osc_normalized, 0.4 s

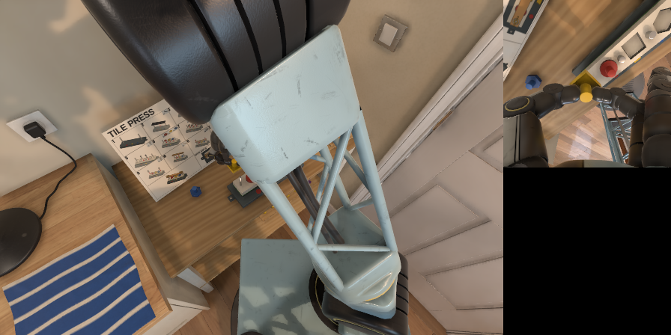R 448 270 947, -1 -5 -100, -14 -99 5, 13, tips 0 -21 157, 30 103 174, 0 15 160, -30 94 176. Base. Head 1 59. Camera 8 205 1646, 52 1 -85, 2 -100 0

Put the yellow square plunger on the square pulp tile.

[0.184, -0.516, -0.178, -0.003, 0.001, -0.012, 1.00, 0.000, 0.000, 0.000, 0.000, 0.000, 0.000, 0.000, 0.000, 0.000, 0.000, 0.000, 0.000, 0.000, 0.000, 0.000, 0.000, 0.000]
